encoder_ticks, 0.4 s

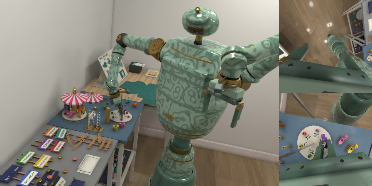R joints 36 90 -95 112 98 -55 62, 113 -434 82, -33 18 -93, 47 88 0, 13. L joints 9 140 0 125 161 -83 47, 300 350 502, 0 0 -100, 0 -100 0, 110. Torso joints 466. Base. Camera 1086 779 948, -61 -67 -42, -76 64 11
2459,3068,963,3321,3166,1419,2750,13,2152,3643,2050,3471,3884,1102,2585,110,466,0,0,2048

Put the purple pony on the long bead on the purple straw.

2456,3062,961,3316,3161,1425,2750,23,2152,3643,2051,3471,3884,1102,2585,110,466,0,0,2048
